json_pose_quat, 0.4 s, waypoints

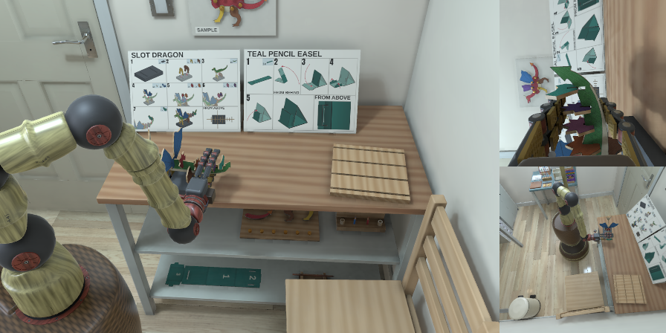R 601 -56 830, 92 39 3, 2 2 -100, 57. Base. Camera -147 -789 1691, 60 47 -65, 59 -81 -4
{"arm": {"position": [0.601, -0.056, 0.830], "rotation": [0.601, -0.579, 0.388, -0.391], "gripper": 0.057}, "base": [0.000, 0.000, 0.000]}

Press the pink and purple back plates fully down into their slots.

{"arm": {"position": [0.600, -0.056, 0.826], "rotation": [0.602, -0.578, 0.390, -0.389], "gripper": 0.051}}
